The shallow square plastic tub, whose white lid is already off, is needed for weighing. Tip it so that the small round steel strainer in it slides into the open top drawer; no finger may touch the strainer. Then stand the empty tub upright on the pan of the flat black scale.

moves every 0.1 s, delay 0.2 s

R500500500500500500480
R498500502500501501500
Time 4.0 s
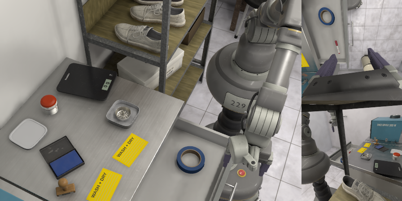C551 R570738378500600500596500474094e594631443

R495502506501503502461
R488504514501507503500
R479508523502512506461
R472511531502516508500
R467513536503519510480
R465513539503521511500
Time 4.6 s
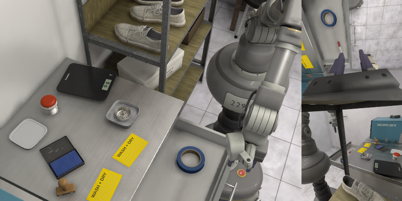C551 R565740383496600502594504465036e595630444

R463513541502522511500
R463514541501522512500
R463514541501521512500
R463514541500521513500
R463513540500521513500
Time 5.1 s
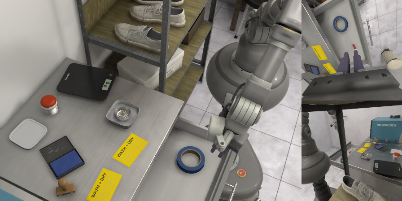C551 R551745399482598507578518440016e597630445

R463513541499521513500
R463513540498521514500
R463514541498520514500
R463513541497520514500
R463513541497520514500
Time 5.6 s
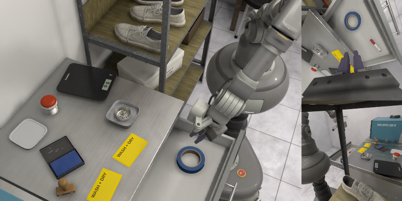C551 R535751415468594513552529420016e599633440

R463513541496520515500
R463513540496519515500
R464513540495519515500
R463513541495518515500
R463513541494518516500
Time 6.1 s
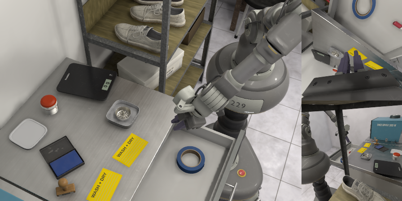C551 R520757431455587519522531407016e599642432

R463513541493518516500
R464513540493517516500
R464512541492517516500
R463512541492516516500
R463512541491516517500
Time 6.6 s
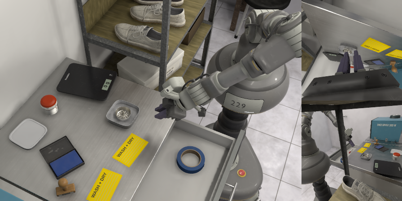C551 R505762447443578524491523403016e592654423

R464513540491516517500
R465513539491515516500
R467512537491514516500
R472510531492511513500
R480507523494508510500
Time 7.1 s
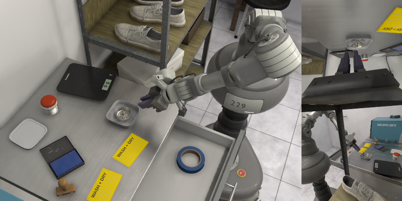C551 R490768464432567529466506406016e578667418

R488504514496505506500
hold
R498500503
hold
hold
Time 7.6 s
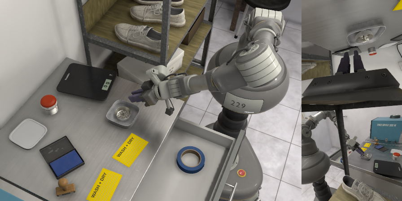C551 R483770471428562531457495410016e571672418

hold
R497505502
R494510504
R490518507
R488524508
R490525507
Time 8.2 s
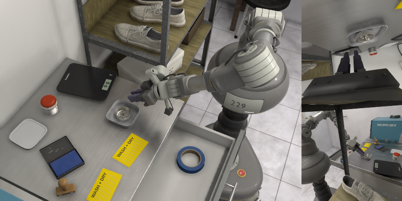C551 R482772472428562531457495410016e569674418

R494523504
R498518502
R500513501500500500496
hold
R500504500
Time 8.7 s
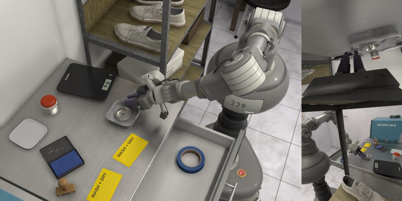C551 R479781474428562531457495410016e563682418

hold
hold
R500500500500500500497
hold
R500500500500500500497
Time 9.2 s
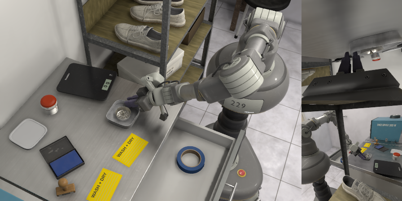C551 R479782474428562531457495410008e563683418

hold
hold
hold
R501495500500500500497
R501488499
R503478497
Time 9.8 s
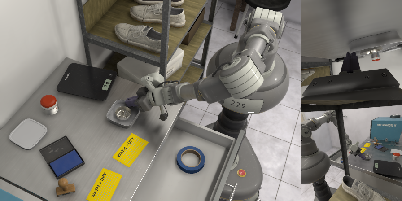C551 R479783474428562531457495410003e563683418

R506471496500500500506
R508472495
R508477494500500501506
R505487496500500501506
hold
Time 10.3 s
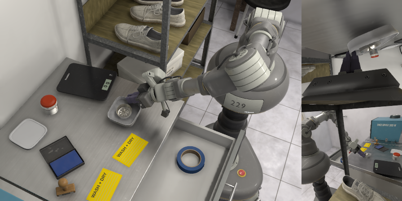C551 R481774473428562531457495410007e568674419

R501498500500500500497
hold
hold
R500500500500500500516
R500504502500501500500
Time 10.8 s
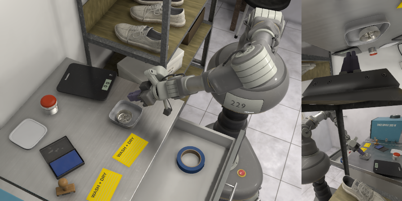C551 R482771472427561531457495410000e569673418

R501508503
R501511505500502500500
R501511505500502500500
R501508504500502500500
hold
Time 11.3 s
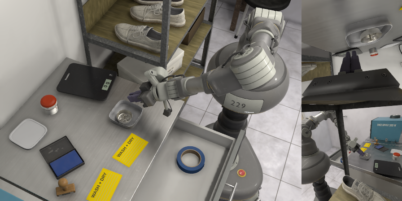C551 R482774473428561532456495410016e568676418

hold
hold
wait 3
R500504500
R500509500
R500514500
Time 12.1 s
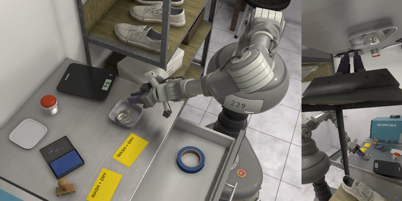C551 R482775473428561533455495411016e568677417

R500516500
R500514500
R500511501500500500496
R500507500
hold
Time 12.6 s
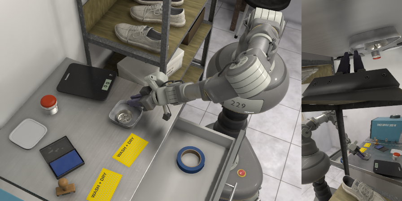C551 R482781473428561533455495411016e567683416

R500502500
R500501500500500500497
hold
R500500500500500500497
hold
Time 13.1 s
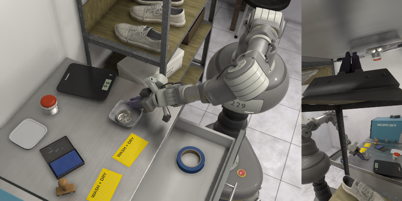C551 R482782473428561533455495411008e566684416

R500499500500500500497
hold
hold
R500499501500500500506
hold
R501495501
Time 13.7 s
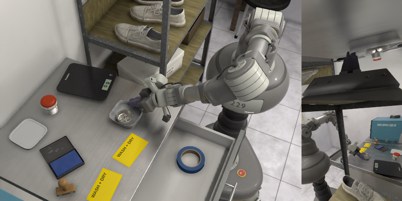C551 R482782473428561533455495411002e567684416

R501488500
R504478497
R506471495
R507472493
R507478494
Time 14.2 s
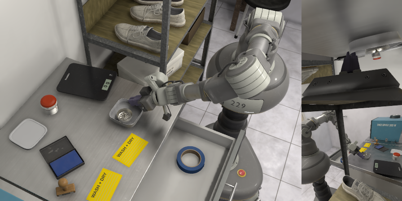C551 R482778473428561533455495411003e569678417

R505487496
hold
hold
hold
hold
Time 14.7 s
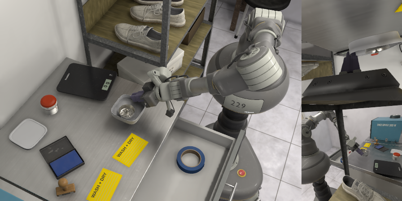C551 R485771471428561533455495411003e573673417

R504498496501498500500
R508497492503496499500
R517494483507491498500
R525492476510488497500
R531490469513484496500
R535489464515483496500
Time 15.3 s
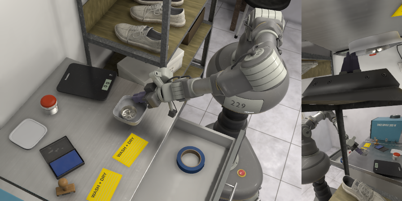C551 R488770468427561532460500408003e580673415

R536489462516482496500
R537488460516482496500
R537488460516482496500
R537488459516482496500
R537489458516481497500
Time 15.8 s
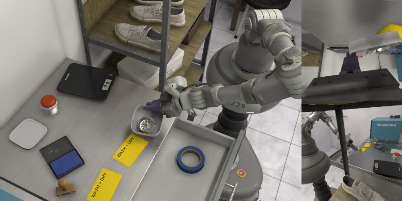C551 R502766453424559526484522404003e608675412

R538490457517481497500
R537491458517482498500
R534493459517482498500
R529499463517483498500
R523505467518483498500
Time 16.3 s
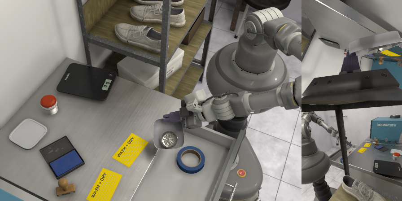C551 R518762436420557520510544411003e635679418

R517512472519484499500
R512518477520485499500
R507524481520485499500
R503529485520486499500
R500533487520487499500
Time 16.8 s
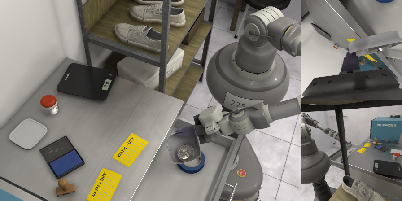C551 R526765424417554516529566431003e646689421

R499535489521487499500
R498534489521487499500
R498532490521487499500
R498525489521488499500
R499519489521489500500
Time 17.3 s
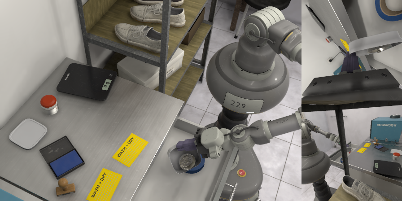C551 R526779418415550516540582460003e646705420

R500512488521489500500
R500508489521489500500
R500504489521489500500
R500502489521489500500
R501502489521490500500
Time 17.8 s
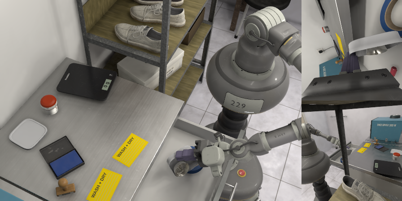C551 R526785414412545517544589493003e646713420

R501502490521490500500
R501503490521491500500
R501503490521491500500
R502504490521491500500
R502504491521491500500
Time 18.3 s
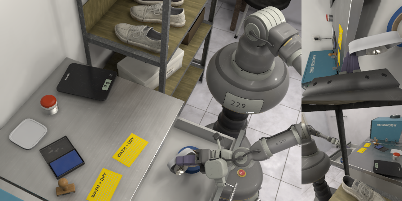C551 R526786410410539517542587526003e646716420

R502504492519492500500
R501503494515494500500
R501502496509497500500
hold
hold
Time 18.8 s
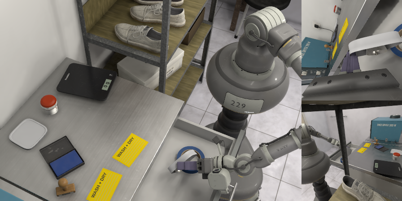C551 R527788406408534517538576552003e645718420

hold
hold
hold
hold
hold
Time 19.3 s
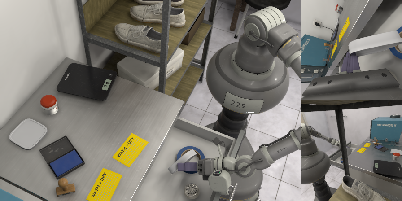C551 R527788406408534517538575554003e645718420

hold
R500500500501500500500
hold
R500498501500500500500
R499493502497501500500
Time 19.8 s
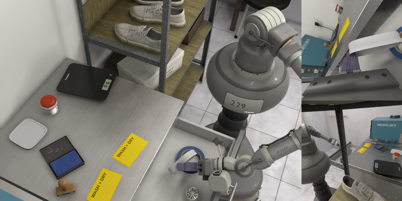C551 R527788406408534517538575554003e644718420

R499484503494502500500
R499470505489504500500
R499458507484506501500
R499448509480508501500
R498444511478510502500
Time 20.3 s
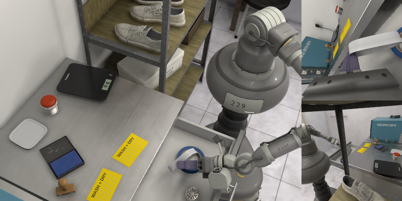C551 R527782407408536517539579547003e646711420

R497443513477510502500
R495446516476511502500
R492450520476511502500
R487456524476511502500
R482462528477511502500
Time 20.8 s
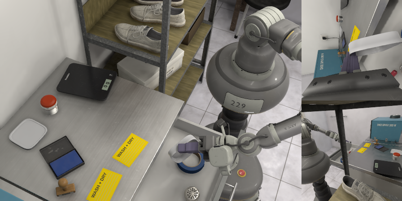C551 R526760412410540517542589514003e649693422

R477469533477511501500
R472477538477511501500
R466485544478511501500
R460493549478512502500
R456500553478512502500
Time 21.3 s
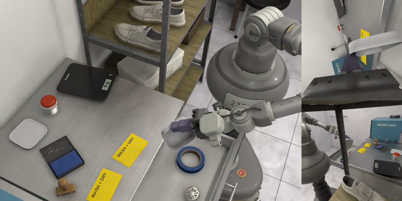C551 R517747424412545516541589478003e642681421

R453505556479512501500
R453507557479512501500
R453509556479511501500e417489487
R453510556479512501500e412488494
R453511556479512501500e408487501
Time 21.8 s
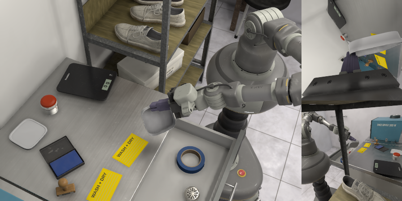C551 R498748446414548517533577446003e615677413

R452511556479512501500e405485510
R452511556479512501500e404485520
R452512556479513501500e406484529
R453513556479513501500e409485538
R453513556478514501500e413486546
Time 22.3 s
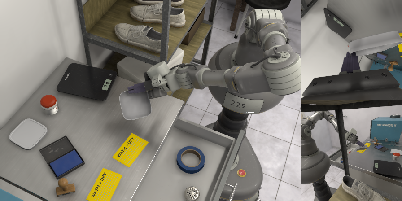C551 R478753468416552516520557421003e577672416

R452513556478514501500e419488552
R452514555478514501500e425490557
R452514554479514501500e432492562
R453515554479515500500e439494565
R452514553479515500500e446496568
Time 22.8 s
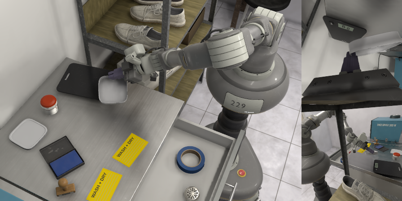C551 R458758490419556516502530405003e544667437

R453516551479515500500
R456520548481514501500
R461526541484511501500
R471533531490508501500
R480534520494504500500
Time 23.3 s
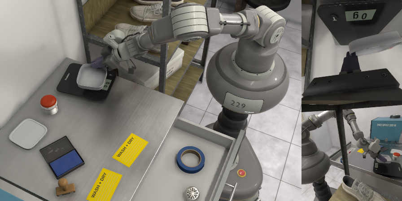C551 R439766511422560516482502402003e523669463

R490530510
R496521503
R500512500
hold
hold
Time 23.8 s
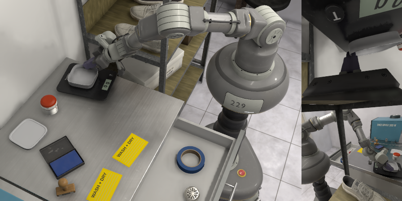C551 R432777518423561515477495403003e517678470

hold
R500500500500500500521
hold
hold
hold
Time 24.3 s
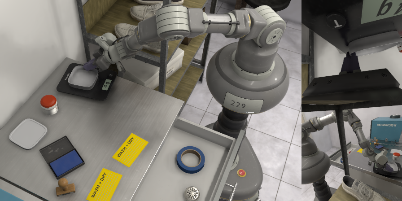C551 R432778518422561515477495403003e517678470

hold
R501496500
R501491500500500500540
R503479499500500500540
R506468498500500500540e511472497
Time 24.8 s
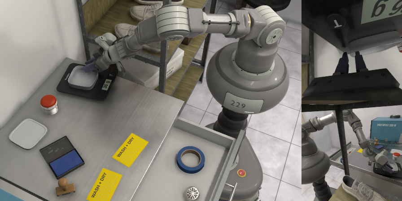C551 R432778518423561515477495403034e517678470

R517460496500500500531
R530457492
R539460490
R541464490
R535472492
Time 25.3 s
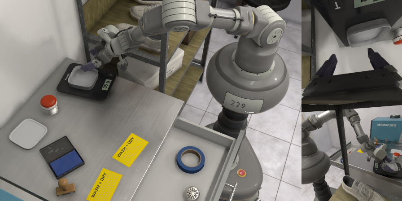C551 R438764516422561515477495403094e525663467

R526480493
R516489496
hold
hold
hold
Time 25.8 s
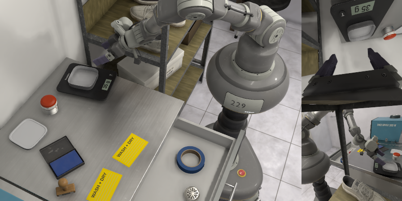C551 R450755514422561515477495403094e532653465

hold
R500499500
hold
hold
hold
